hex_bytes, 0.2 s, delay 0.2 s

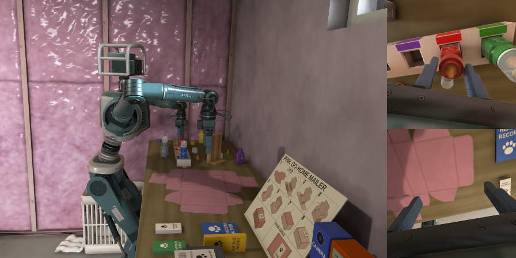R 69 342 1271, 0 100 0, 6 0 -100, 110. L -71 493 2091, 0 100 0, 29 0 96, 46. Base. Camera 1424, 1 21 98, 100 -4 0

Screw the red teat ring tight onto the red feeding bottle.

8008008008008008000008008008007FE7FE6938B0800800800
